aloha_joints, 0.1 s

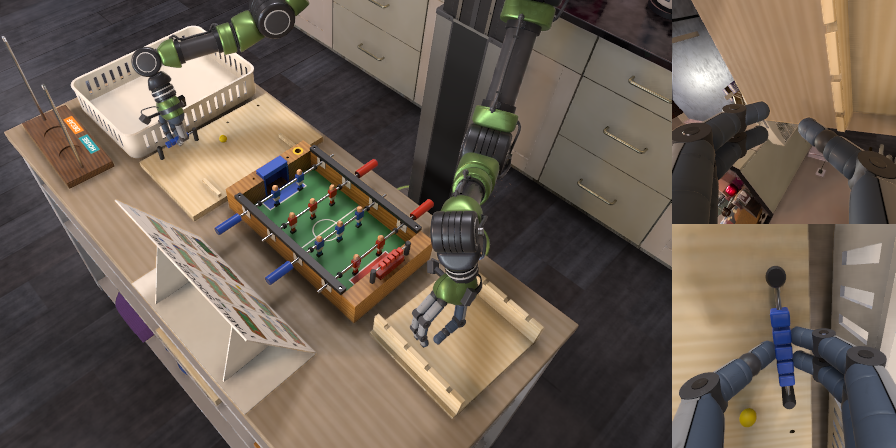R joints 23 46 39 33 -98 68, 666 -420 923, 0 -8 -100, -1 -100 8, 10, tips 0 -14 145, 12 13 146, -12 13 146. L joints 25 33 80 -20 -106 -48, 674 509 1049, 58 9 -81, -76 42 -50, 25, tips 0 21 145, 12 -21 147, -12 -21 146. Torso joints 713. Base. Camera 1174 755 2056, -43 -45 -78, -73 69 1
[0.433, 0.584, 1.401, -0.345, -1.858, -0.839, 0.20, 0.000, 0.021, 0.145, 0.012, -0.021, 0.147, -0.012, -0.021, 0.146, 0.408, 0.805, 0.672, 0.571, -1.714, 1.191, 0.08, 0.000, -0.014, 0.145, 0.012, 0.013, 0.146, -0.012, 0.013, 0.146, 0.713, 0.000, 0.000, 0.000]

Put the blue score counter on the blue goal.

[0.434, 0.584, 1.402, -0.345, -1.859, -0.840, 0.20, 0.000, 0.021, 0.145, 0.012, -0.021, 0.147, -0.012, -0.021, 0.147, 0.407, 0.801, 0.687, 0.572, -1.723, 1.198, 0.00, 0.000, 0.001, 0.138, 0.012, 0.002, 0.142, -0.012, 0.002, 0.142, 0.713, 0.000, 0.000, 0.000]
